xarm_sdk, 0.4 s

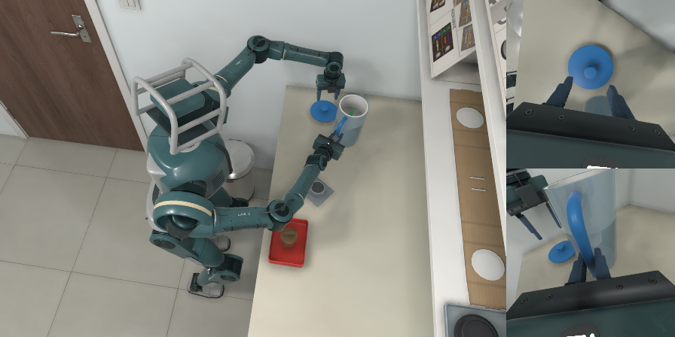R 546 299 114, 42 85 -31, 90 -44 -1, 16. L 502 498 108, 0 0 -100, 98 19 0, 64. Base. Camera 316 -729 1548, -5 50 -86, 99 10 0
right.set_servo_cartesian([546.3, 298.9, 114.4, -178.4, -71.9, 62.3])
right.set_gripper_position(121)
left.set_servo_cartesian([501.8, 498.3, 107.8, 180.0, -0.2, 100.7])
left.set_gripper_position(494)
base.move(0.0, 0.0, 0.0)

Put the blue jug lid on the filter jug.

right.set_servo_cartesian([547.9, 298.4, 114.2, -178.0, -72.0, 61.5])
right.set_gripper_position(0)
left.set_servo_cartesian([502.4, 498.3, 77.6, 180.1, -0.2, 105.1])
base.move(0.0, -0.1, 0.0)
